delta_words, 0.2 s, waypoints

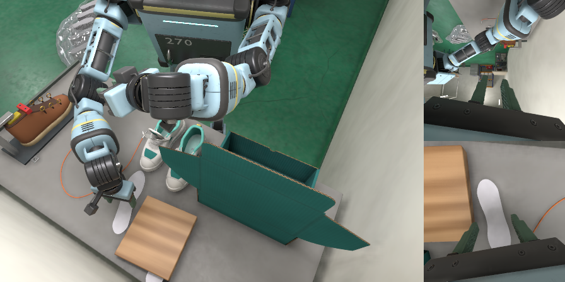R -263 869 269, 0 100 -8, -98 1 21, 68. L -204 462 389, -70 52 49, -64 -17 -75, 28. Base. Camera 1747, 2 87 50, 100 -3 0

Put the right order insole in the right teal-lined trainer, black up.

R left 2 down 28 away 2 tipaway 4 tipright 1 L right 0 B500500500
